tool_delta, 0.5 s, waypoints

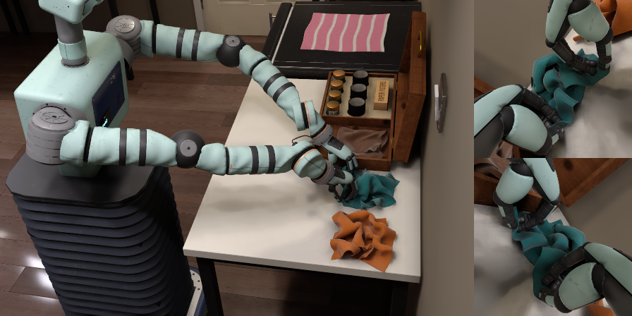R 173 1075 1137, 5 100 1, 98 -5 21, 3, tips 13 32 104, 18 47 105, 4 49 105. L 190 1077 1233, 10 99 -6, -88 11 46, 0, tips 14 -39 100, 18 -49 103, 4 -47 102. Base. Camera 1087, -6 62 78, 100 10 0

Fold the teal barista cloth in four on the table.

R500499503500500500502t500499500i500500500m500500500 L500496501504500500500t502484493i499516493m500505499 B500500500
